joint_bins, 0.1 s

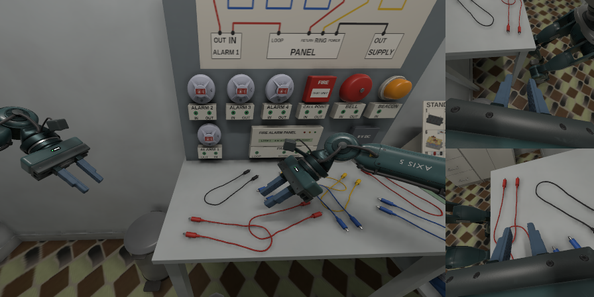R joints 89 64 -91 114 -56 58 -52, 403 -134 96, -4 71 -71, 100 4 -1, 28. L joints 93 69 -87 80 -45 100 -92, 427 331 140, -24 -67 -71, -94 34 0, 28. Torso joints 255. Base. Head -2 31. Camera 119 -3 426, 85 -3 -52, -3 -100 0

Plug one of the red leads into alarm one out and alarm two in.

129 118 123 135 111 114 153 66 128 128 128 128 128 128 128 64 128 128 128 128 128 128
